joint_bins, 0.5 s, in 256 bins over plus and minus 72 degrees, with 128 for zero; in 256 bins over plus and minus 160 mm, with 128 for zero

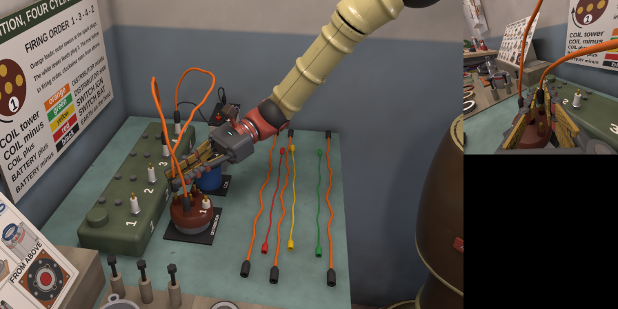R joints 56 21 81 45 113 60 31, 605 -465 923, 97 -2 -23, -2 -100 0, 15. Torso joints 263. Base. Camera 969 184 1471, -51 -65 -55, -78 62 0

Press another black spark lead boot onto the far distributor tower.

128 130 129 126 130 130 125 19 128 128 128 128
